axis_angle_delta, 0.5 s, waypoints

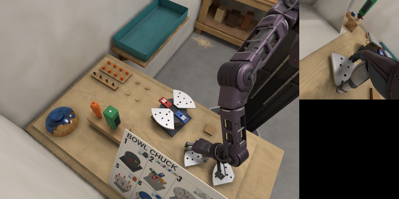R 523 -177 34, 0 -2 -100, -1 -100 2, 76, tips 13 -5 104, 20 83 105, 5 84 105, -9 34 53, -17 33 47. Base. Camera 821 -228 854, -43 -28 -86, -56 83 2

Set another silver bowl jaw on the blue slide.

position: -0.4 -0.3 3.0; rotation: -0.11 -0.05 0.99 1.0; gripper: 6.1; thumb: 0.1 2.5 0.1; index: -0.1 -1.5 0.2; middle: 0.0 -1.2 0.0; ring: 0.0 0.0 -0.3; little: 0.0 0.0 -0.3
base: 0.0 0.0 0.0
